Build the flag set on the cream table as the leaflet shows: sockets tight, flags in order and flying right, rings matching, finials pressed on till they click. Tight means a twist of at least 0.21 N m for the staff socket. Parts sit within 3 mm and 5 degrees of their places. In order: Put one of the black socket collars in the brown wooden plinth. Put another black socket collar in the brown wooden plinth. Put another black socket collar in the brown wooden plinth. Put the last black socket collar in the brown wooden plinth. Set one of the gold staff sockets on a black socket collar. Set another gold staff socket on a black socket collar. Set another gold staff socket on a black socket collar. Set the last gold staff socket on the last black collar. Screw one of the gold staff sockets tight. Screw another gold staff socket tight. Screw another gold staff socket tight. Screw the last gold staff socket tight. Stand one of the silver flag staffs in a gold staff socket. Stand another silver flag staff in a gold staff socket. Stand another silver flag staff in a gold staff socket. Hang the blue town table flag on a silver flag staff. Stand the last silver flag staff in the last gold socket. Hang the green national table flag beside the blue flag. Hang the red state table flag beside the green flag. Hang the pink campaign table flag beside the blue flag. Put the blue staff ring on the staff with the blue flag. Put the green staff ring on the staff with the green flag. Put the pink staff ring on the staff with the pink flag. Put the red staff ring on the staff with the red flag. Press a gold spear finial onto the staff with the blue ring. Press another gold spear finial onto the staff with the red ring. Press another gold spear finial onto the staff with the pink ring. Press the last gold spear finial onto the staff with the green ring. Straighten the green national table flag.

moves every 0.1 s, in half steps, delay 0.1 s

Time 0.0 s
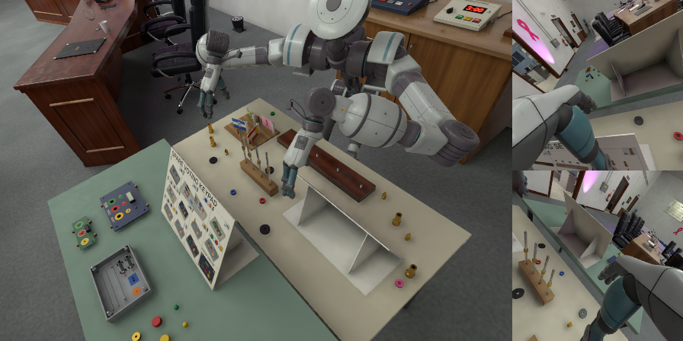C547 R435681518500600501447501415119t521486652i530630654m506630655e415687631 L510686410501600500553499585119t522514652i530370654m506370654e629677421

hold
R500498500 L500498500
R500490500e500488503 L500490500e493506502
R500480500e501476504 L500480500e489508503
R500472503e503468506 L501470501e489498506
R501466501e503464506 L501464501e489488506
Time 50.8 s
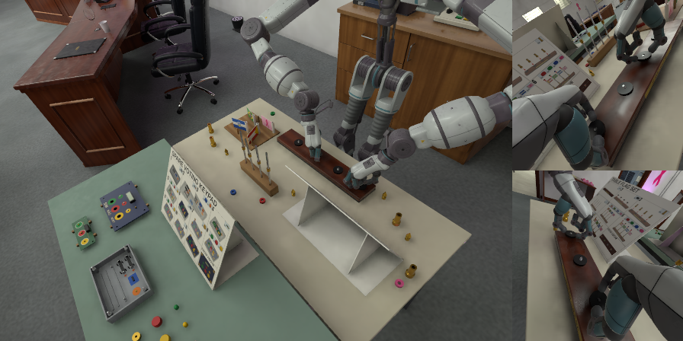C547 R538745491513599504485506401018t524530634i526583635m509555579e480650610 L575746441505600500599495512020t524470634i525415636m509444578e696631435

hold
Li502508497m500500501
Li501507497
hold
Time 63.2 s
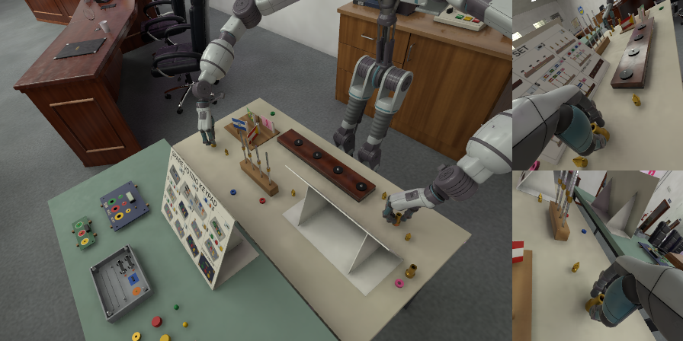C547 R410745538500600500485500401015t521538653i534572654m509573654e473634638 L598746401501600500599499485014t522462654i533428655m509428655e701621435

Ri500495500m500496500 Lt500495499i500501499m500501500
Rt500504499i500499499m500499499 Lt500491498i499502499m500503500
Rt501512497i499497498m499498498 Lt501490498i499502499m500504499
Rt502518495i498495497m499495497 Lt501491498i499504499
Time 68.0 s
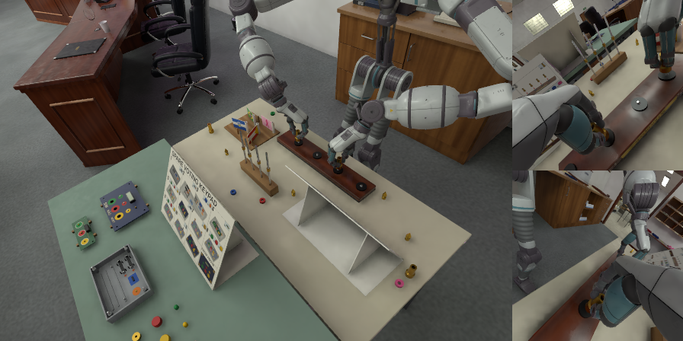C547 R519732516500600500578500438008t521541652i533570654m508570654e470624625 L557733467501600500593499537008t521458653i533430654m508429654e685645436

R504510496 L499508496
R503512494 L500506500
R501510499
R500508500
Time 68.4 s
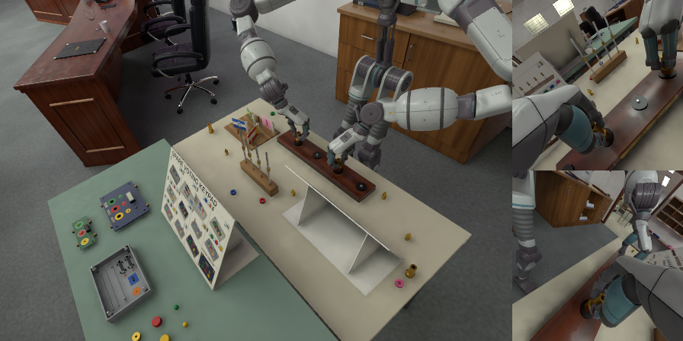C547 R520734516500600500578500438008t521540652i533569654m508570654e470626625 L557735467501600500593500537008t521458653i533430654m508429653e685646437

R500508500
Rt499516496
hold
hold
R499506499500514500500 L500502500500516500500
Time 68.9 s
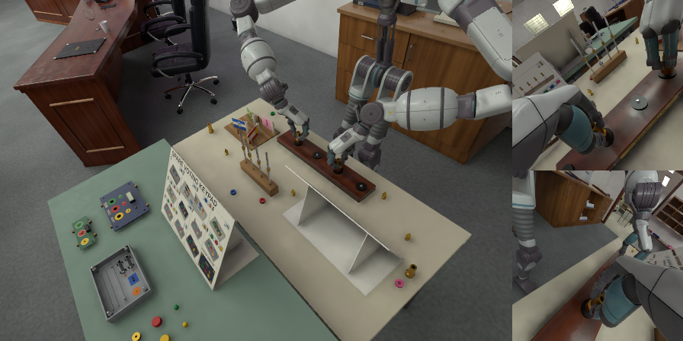C547 R520734516500600500578500438008t521539653i533568653m508568653e470627625 L557735467501600500593500537008t521458653i533430654m508429653e685646437

R499506499500532500500e494480506 L500504500500532500500
R499506499500544500500e496482516 L500504500500546500500
R499506499500548500500e503516537 L500504500500554500500t499486495
R499506499499550501500e516556558 L499504499500556500500
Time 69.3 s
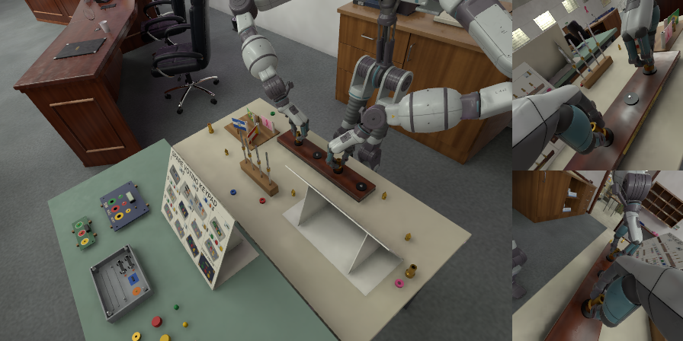C547 R520734516500600501562501421008t519539653i533568653m508569653e470623626 L557735467500600499599500512008t521458653i533430654m508429653e685642435

R499506499499552501500 L499504499501554499500
R499506499499552501500t503517495i499495499 L499502499503552500500
R499506499497550500500 L499502499501552501500
R499506499497550500500 L499502499500552500500
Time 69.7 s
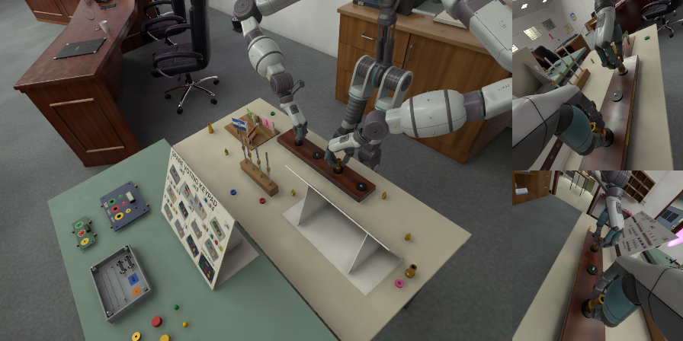C547 R520734516500600501529501404008t518540653i533568654m508569653e473635637 L557735467500600499596500473008t521458653i533430654m508429653e682634431

R499506499499550501500 L499502499500554500500
R500506500499550501500 L497502497501554499500e462490488
R500506500499550501500 L497502497501554499500
R500506500499558501500 L499502499501562499500
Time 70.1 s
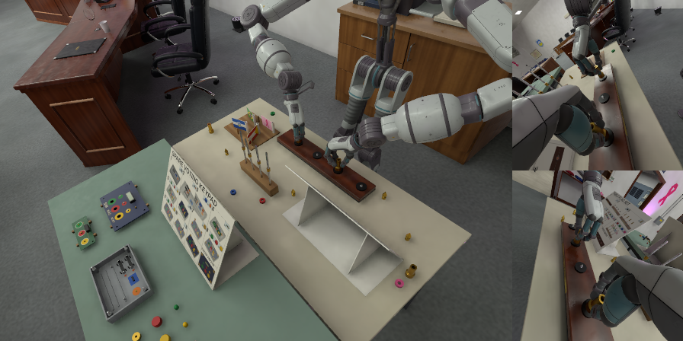C547 R520734516501600501494501400008t519540653i533568654m508569653e480648645 L557735467500600499579500439008t521459653i533430654m508429653e676631428

R501506499499566501500 L497502500500572500500
R501506499500574503500e544578484 L497502500500580500500
R501504499500584503500 L497502500500590497500e416520494
R501504499500592503500 L496502501500598497500i499506498
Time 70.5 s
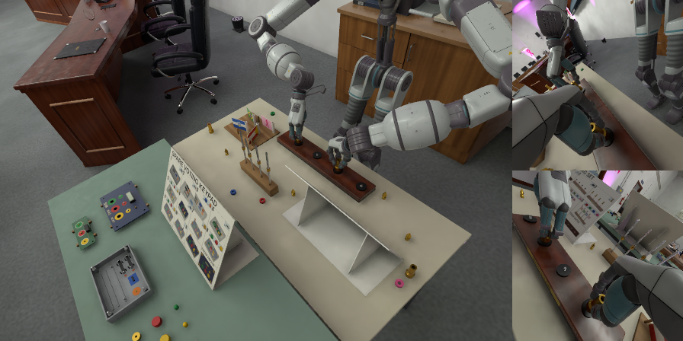C547 R520734516501600500447501415008t518540653i533568654m508570653e488662646 L557735467498600499537500407008t521459653i533431654m508430653e666634427

R501504499500594503500t504516495i499494497e560586435 L496502501499602499500
R503504500500588503500 L496502501499594499500
R504504499500572503500e550560437 L496502501499578496500e415506504
R504500499501550501500 L497500503499556496500
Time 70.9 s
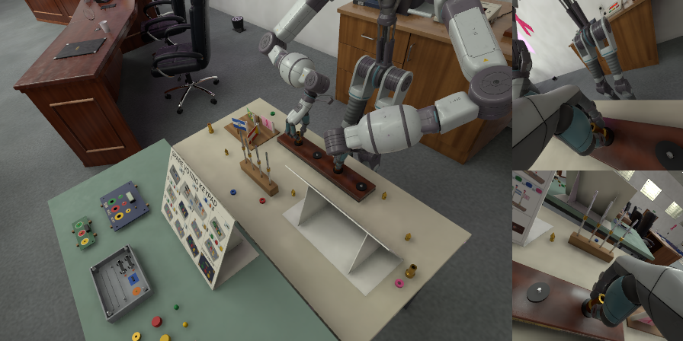C547 R519734516501600499407501464008t519541652i533569654m508570654e499679635 L557735466498600500469500405008t521459653i533431654m508430653e648638427

R504494499501526501500t505515496m500492497 L497494503499528499500
R503490497 L497490503
L499490504
hold
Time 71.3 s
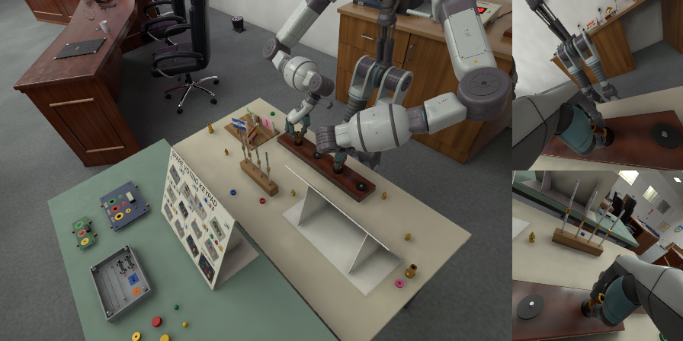C547 R519734516500600500402500480009t520541652i533569654m509571654e504685629 L557735466499600500452500412009t521459653i533430654m508430653e641638427

hold
R503492497500500500500
hold
R503494497t502509498i499495499m500495498 Lt499490497i499504498m500504498
Rt500501500i500499500m500499500 Lt500498500i500501500m500501500
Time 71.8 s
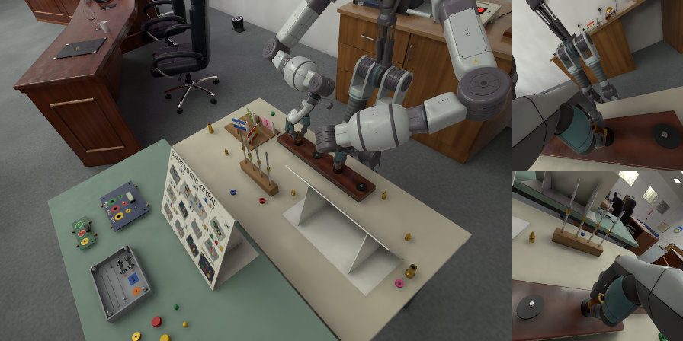C547 R519734516500600500402500480009t520541653i533569654m509571655e504685629 L557735466499600500452499412009t521459653i533430654m508430653e641638427

Rt500499500i500501500m500501500 Lt500501500i500499500m500499500
hold
Rt500500499i500501500m500500499 Lt500500499i500499500m500499500
Rt500499500i500501500m500500499 L500502500t500500499m500498500
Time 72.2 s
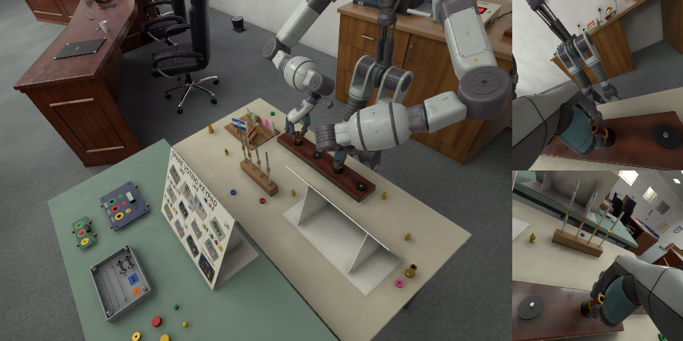C547 R520733516500600500402500480012t519539653i534570654m509574655e504684629 L557734467499600500452499412012t521462653i534428654m508429653e641637427

Rt500496500i500504500m500503499 Lt500503500i500496500m500495500
Rt501492500i500511500m500510499 Lt500507500i500489500m500490501
Rt501492500i500512500m500513499 Lt500509500i500488500m500489501
Rt501495501m500509500 Lt500505500i500492500
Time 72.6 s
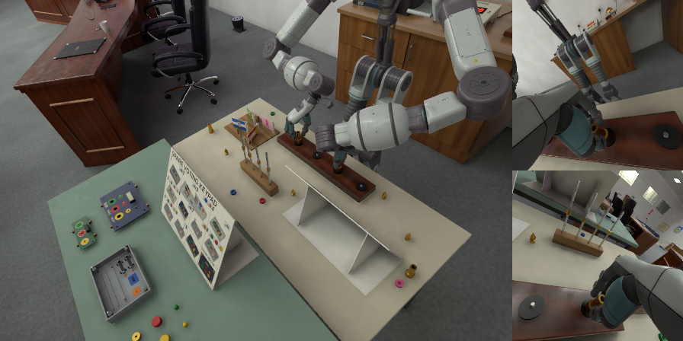C547 R520733516500600500402500480021t520535653i534576654m509578654e504685628 L557734467499600500452500412021t521465653i534423654m508423653e641638427

Rt501499500m500502500 Lt500501500m501496500
hold
R500494500t501501500i500501500 L500494500
R500482500 L500482500
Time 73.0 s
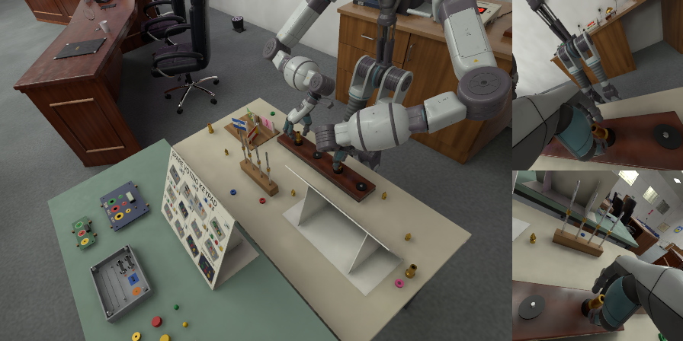C547 R520733516500600500402500480033t521531653i534584654m509586654e504685628 L557734467499600500452500412034t521470653i534415654m509416654e641638427

R499464501 L501466499
R493448504500498500500e480482497 L506448497500498500500
R479442510500492500500e469468509 L514438491500492500500
R454448519500482500500 L531442483501482499500
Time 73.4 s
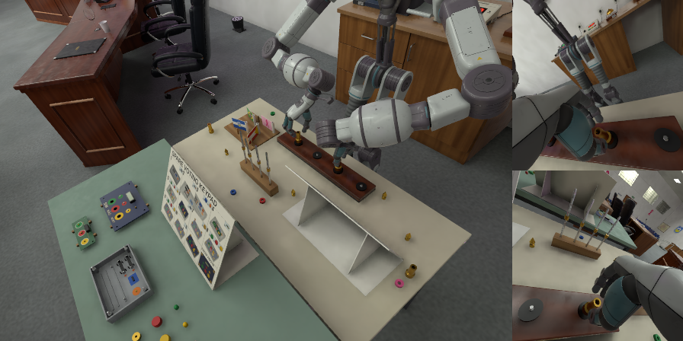C547 R519726516500600500402500479033t521531653i534585654m509585654e502683628 L557727466499600500453500412034t521469653i534415654m509415654e643635426

R427462529501474499500t500502500i500499500m500498500 L548456474501472499500t500497500i500502500m500502500e573462490
R409474540501468499500t500501500i500501500m500501500 L559470468501466499500t500498500i500501500m499500500
R396482544500464500500t500506499i500498500m500498500 L563478464500462500500t501493499i500503499m500503499
R392492545500462500500t500501500i500499500e466418609 L565488462500462500500t500499500i500501500m500502500
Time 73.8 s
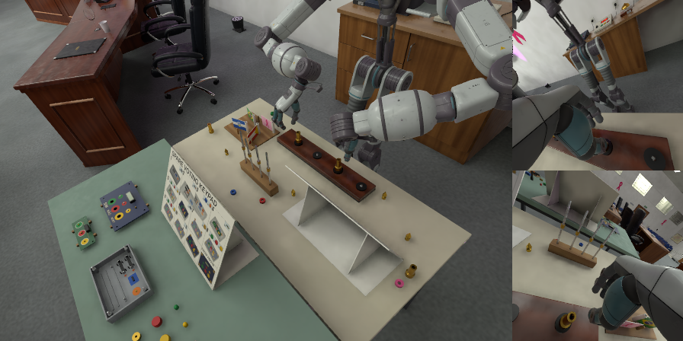C547 R506717522500600501407500463031t521533653i534584654m509584654e493671641 L566717461500600500470500405031t521468653i534416654m509416654e657627424

R392498545499462499500t500502500i500499500m500499500e473418602 L565492462501462501500t500498500m500501500
R392502545499462499500t501507498i500497499m500497499e482422596 L566496461501462501500t500503501i500498501m500499501
R392506545499462499500t500499500i500499500m500499500e490428588 L567500462501462499500t500501500i500499500
R389504545499462499500t500502500m500499500e494430575 L565502462500462500500t500494499i500503499m500503499
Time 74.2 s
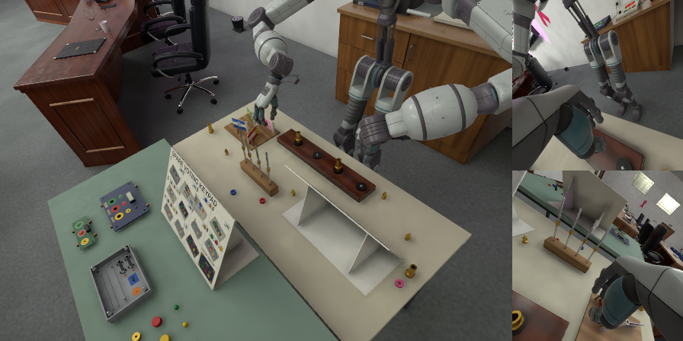C547 R483717531500600501421501438025t522537652i534583654m509583654e487655661 L580715454499600499498499400028t522465653i534417654m509418654e678621426

R389508545499462499500t500506499i499497500m500497500e497436561 L565504462501462501500t499500500i500501500m500501500
R392512545497462497500t500497501i500499501m500500501e496444550 L565506462501462501500t500496500i500502500m500502500
R392512545497462497500e493450535 L562506459500462500500t500503501i500500501m500499501
R392514545499464499500e492454523 L559506460500462500500
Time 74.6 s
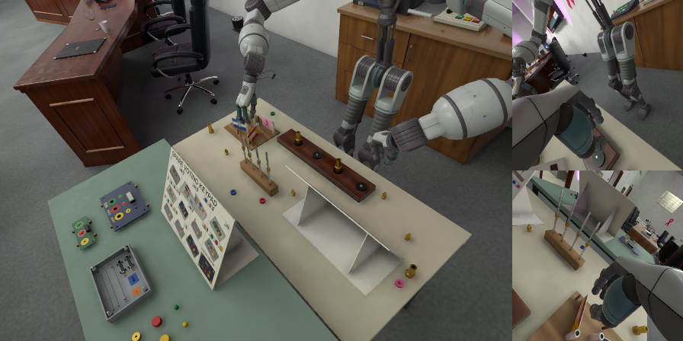C547 R461718540500600501442501419020t522540652i533580654m509580654e486641674 L594716446500600500526500403025t521464653i534418654m509419654e696613431

R393512544497464500500t500498500 L553504460500462500500
R397512543497466500500e486464497 L545504460500464500500
R403514540499466499500e486476486 L540506461501466501500
R406514537500468500500 L536506460501468501500
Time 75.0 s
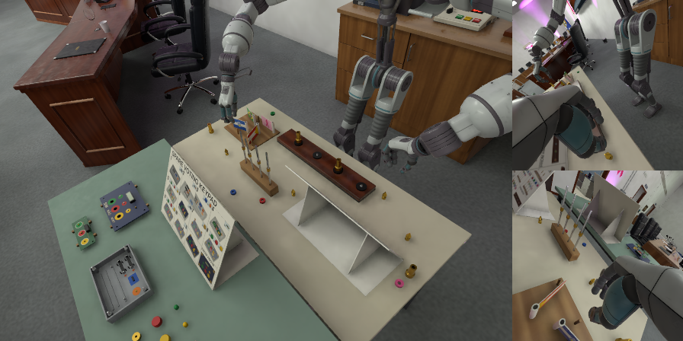C547 R439721549500600501465500406027t522534653i534581655m509582655e483633676 L605717437500600500552499414027t521466653i534418655m509418655e708606436

R407512535500468500500 L532504459499468501500
R406518540500466500500 L530508457500466500500
R400518540500464500500 L529506453500462500500
R407520538500466500500 L525504449499462501500
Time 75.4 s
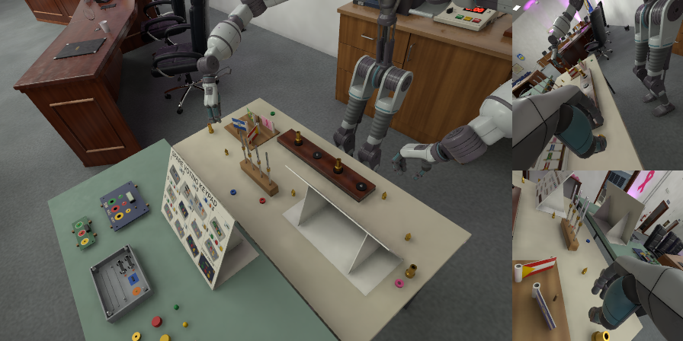C547 R419724557500600500488500401027t522534653i534581655m509582655e481635670 L612718429500600500571500430027t521466653i534418655m509418655e714601440

R423524531500472500500 L520504447499462501500
R444522521501480501500 L516506446500462500500
R468520510501488501500 L512506445500462500500
R485512504 L508506443499462501500
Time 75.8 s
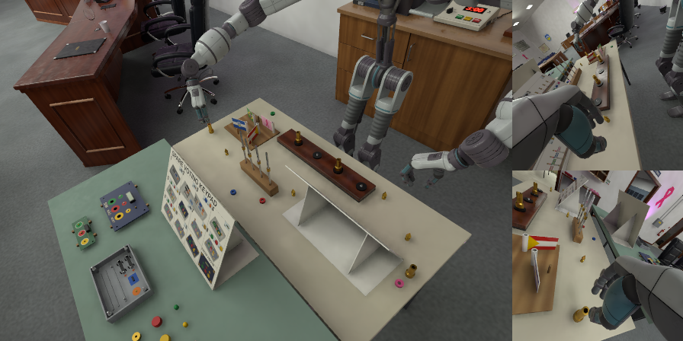C547 R402729564501600499509499400027t522534653i534581655m509582655e479641656 L617719418500600500588500452027t521466653i534418655m509418655e718598442

L503504442499462501500
L499504441499462501500
L493506441499462501500
L488506438499462499500
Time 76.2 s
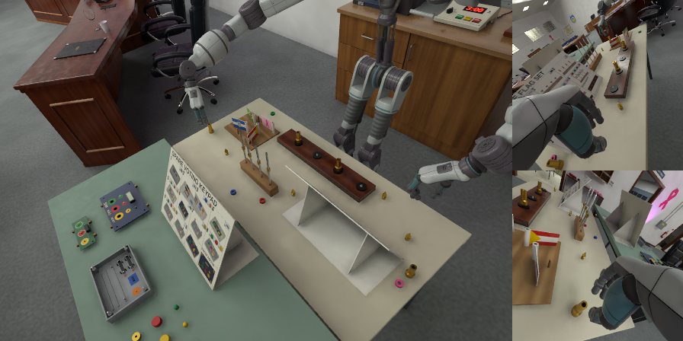C547 R400730565500600500511500401027t522534653i534581655m509582655e478642653 L618720405500600500598500479027t521466653i534418655m509418655e718598443

L482506435499462499500
L478504434499462501500
L475506434499462501500
L472504431499460501500
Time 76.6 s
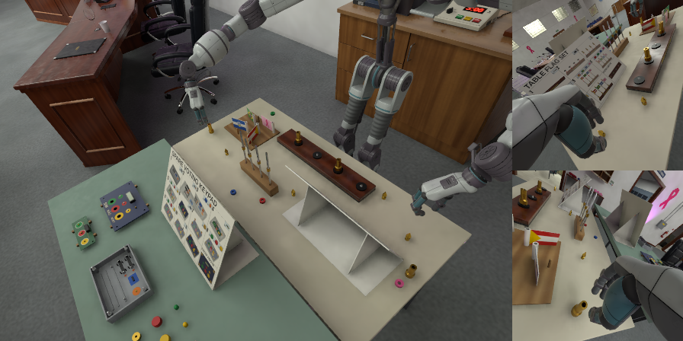C547 R400730565500600500511500401027t522534653i534581655m509582655e478642653 L615722392500600501600499507027t521466653i534418655m509418655e715600441

L469506431497462500500
L471506433497462500500
L468506433497462500500
L469508431499462501500
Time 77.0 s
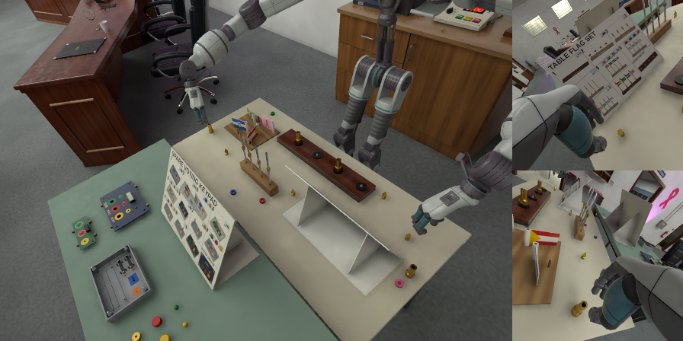C547 R400730565500600500511500401027t522534653i534581655m509582655e478642653 L609723377500600501594499535027t521466653i534418655m509418655e710605438

L468510430499462501500
L469512431499460499500
L469512431499460499500e453524479
L471516435497464500500
